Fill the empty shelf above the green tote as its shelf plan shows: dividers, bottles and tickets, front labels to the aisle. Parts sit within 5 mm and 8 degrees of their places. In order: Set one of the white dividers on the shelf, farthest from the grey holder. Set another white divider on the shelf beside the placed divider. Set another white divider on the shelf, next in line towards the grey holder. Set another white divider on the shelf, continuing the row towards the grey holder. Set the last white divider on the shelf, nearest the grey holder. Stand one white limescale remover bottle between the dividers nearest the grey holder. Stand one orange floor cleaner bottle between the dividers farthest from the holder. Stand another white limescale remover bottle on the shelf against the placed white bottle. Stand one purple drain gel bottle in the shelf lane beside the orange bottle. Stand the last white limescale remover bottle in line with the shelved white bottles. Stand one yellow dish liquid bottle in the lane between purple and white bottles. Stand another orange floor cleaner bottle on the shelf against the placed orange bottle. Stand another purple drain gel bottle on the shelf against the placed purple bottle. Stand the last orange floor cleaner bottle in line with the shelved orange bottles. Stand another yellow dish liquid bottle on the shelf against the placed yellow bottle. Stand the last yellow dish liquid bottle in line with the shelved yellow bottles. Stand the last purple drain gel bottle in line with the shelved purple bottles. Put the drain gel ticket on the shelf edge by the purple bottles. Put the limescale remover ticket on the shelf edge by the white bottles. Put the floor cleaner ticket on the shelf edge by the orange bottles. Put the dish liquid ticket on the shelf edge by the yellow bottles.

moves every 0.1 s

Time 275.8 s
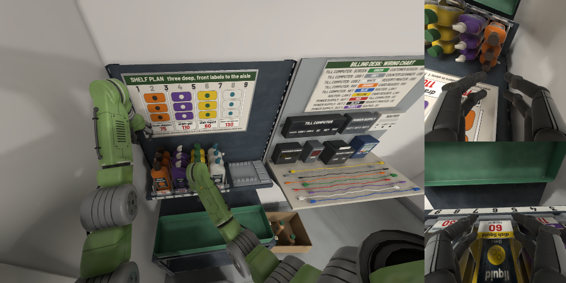C541 R482681357497596528401500489064t518460647i518540647m482541646r482459646e526641277 L421601372493593535407507463029t519523647i518477647m482477647r482523647e438589290

R501508499m500482498
R501509498
R501509497
R501505498r500519498
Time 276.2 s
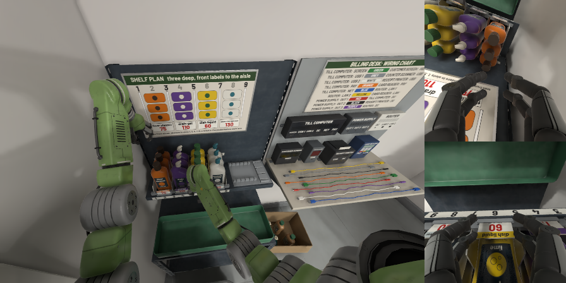C541 R482684357497596528401500489064t518460647i518540647m482541646r482459647e527642277 L421601372493593535407507463029t519523647i518477647m482477647r482523647e438589290

Rm500481498
hold
hold
R501499499t500494500i500506500m500486499r500513499
R501499498t500491500i500509500m500490500r500509500
